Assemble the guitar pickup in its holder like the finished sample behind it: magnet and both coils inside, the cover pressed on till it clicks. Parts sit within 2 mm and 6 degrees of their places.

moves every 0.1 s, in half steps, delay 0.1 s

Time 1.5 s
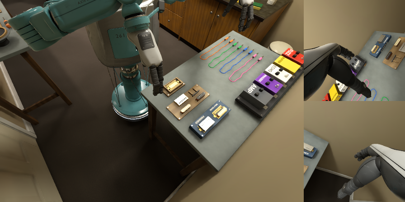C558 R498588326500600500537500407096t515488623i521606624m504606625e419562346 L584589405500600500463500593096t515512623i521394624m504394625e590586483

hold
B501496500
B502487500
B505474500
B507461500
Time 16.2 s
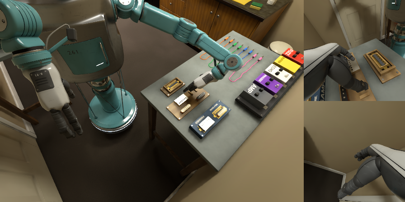C558 R447588294500600500537500407096t515488623i521606624m504606625e368562314 L552655368475592529576500565051t515498624i516408625m506457574e538609418

L558500481461500467500
L542504487465500471500
L528508491473500477500
L514506496486500488500
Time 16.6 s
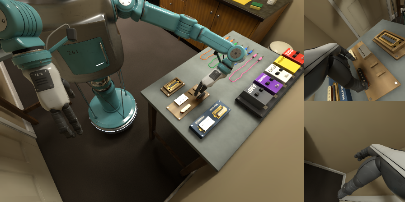C558 R447588295500600500537500407096t515488623i521606624m504606625e368562314 L564655363496600504576500565051t515498624i516408625m506457574e539607423

L506502498494500496500
hold
hold
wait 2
L498522500
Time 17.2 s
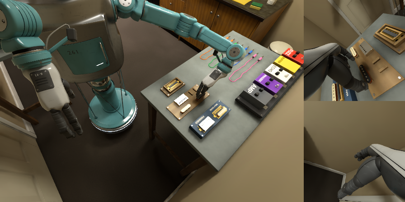C558 R447588294500600500537500407096t515488623i521606624m504606625e368562314 L566656362500600500576500565051t515498624i516408625m506457574e539607426

L498542500
L498544500
L500532500
L500524500
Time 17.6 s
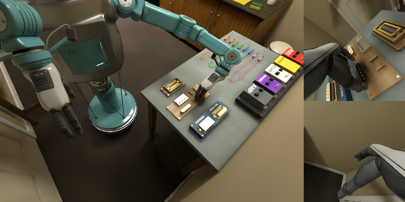C558 R447588294500600500537500407096t515488623i521606624m504606625e368562314 L565663362500600500576500565051t515498624i516408625m506457574e538610425

L500518500
L500510500
hold
hold
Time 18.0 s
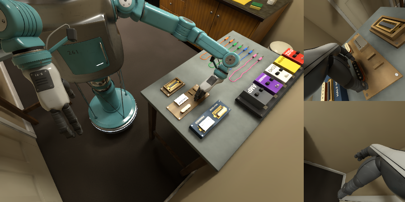C558 R447588295500600500537500407096t515488623i521606624m504606625e368562314 L565666362500600500576500565051t515498624i516408625m506457574e538611425

hold
Lt500494500i500505500
hold
Li500505500
Lt500495500i500505500
Lt500495500i500505500
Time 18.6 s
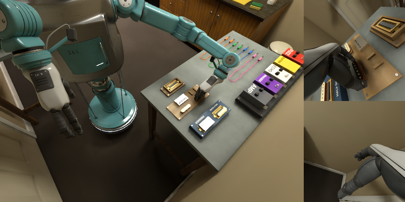C558 R447588294500600500537500407096t515488623i521606624m504606625e368562314 L565666362500600500576500565042t515492624i516414625m506457574e538611425

Lt500497500i500503500
Lt500493500i500507500m500500498
Lt500489500i500511500m500500497
L500496500m500500497
L500488500t500489500i500511500m500500497
L500478500m500500497e506486506
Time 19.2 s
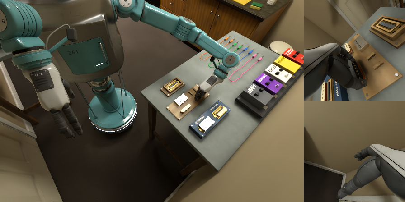C558 R447588294500600500537500407096t515488623i521606624m504606625e368562314 L565665362500600500576500565040t515491625i515415626m506457571e538610425

L500470500m500500497
L490468506t501489499i501511499m500500497
L472468517
L451474529m500500497
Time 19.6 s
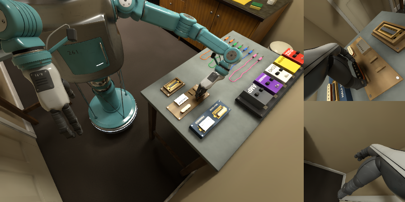C558 R447588294500600500537500407096t515488623i521606624m504606625e368562314 L563659363500600500576500565040t515491624i515416625m506457567e539607430

L433482537
L423490544m500500497
L419494546
L417498546
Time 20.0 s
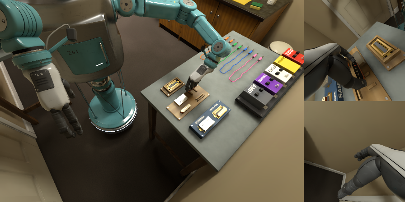C558 R447588295500600500537500407096t515488623i521606624m504606625e368562314 L548656372501600500576499565040t515491624i515416625m506457564e540595448

L417502544m500499499
L425506542e490408522
L439508535
L455510527
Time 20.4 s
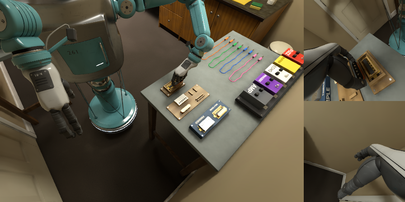C558 R447588294500600500537500407096t515488623i521606624m504606625e368562314 L534657380501600500576499565041t515491624i515416625m506456563e539578453

L468514519
L482512510
hold
hold
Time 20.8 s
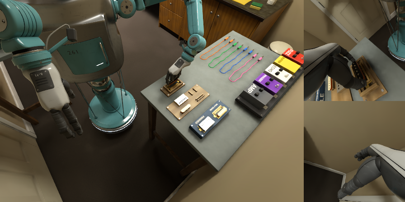C558 R447588294500600500537500407096t515488623i521606624m504606625e368562314 L528659383500600500576500565041t515491624i515416625m506456563e537572455

L500500500
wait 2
L500502500498502498500
L498504502
L498508502498502498500
L500510500
